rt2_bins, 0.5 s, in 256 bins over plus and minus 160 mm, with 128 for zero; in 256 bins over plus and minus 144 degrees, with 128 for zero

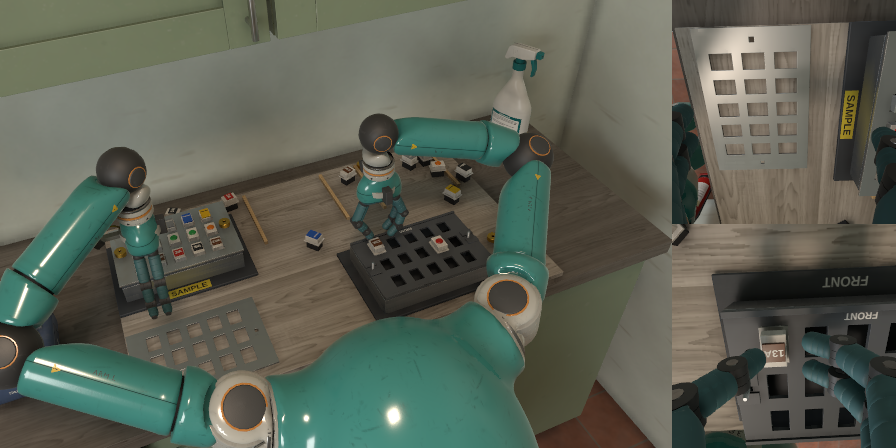R 417 -157 1017, -1 -2 -100, 0 -100 2, 26, tips 0 -22 145, 12 21 146, -12 21 146. L 395 291 1091, 0 0 -100, 100 -9 0, 126, tips 0 76 146, 12 -74 147, -12 -74 147. Base. Camera -437 275 1880, 70 -28 -66, -39 -92 -3

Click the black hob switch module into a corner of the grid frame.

0 172 49 135 128 128 131 194 128 127 129 128 129 128 128 129 129 128 128 128 128 128 128 1 128 128 128 128 128 128 128 128 128 128 128 128
